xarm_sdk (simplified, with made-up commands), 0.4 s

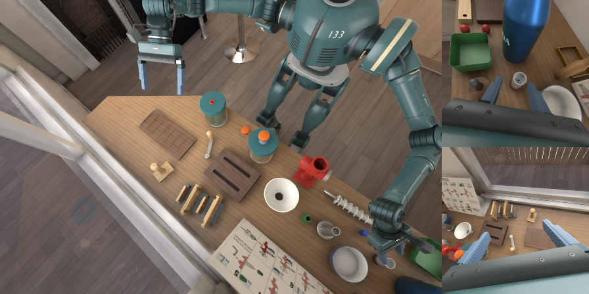R 616 -244 404, 64 29 -71, 41 -91 -1, 110. L 553 595 84, 28 64 -72, 92 -40 0, 52. Base. Camera 754 185 885, -18 -32 -93, -63 77 -14
right.set_servo_cartesian([615.9, -244.3, 403.9, -179.4, -44.8, 23.8])
right.set_gripper_position(850)
left.set_servo_cartesian([553.1, 595.5, 84.4, 179.7, -44.1, 66.8])
left.set_gripper_position(398)
base.move(0.0, 0.0, 0.0)

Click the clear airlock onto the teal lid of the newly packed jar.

right.set_servo_cartesian([615.8, -244.4, 403.7, -179.4, -44.8, 23.8])
left.set_servo_cartesian([553.8, 595.7, 83.3, 179.7, -44.1, 66.9])
left.set_gripper_position(346)
base.move(0.0, 0.1, 0.0)
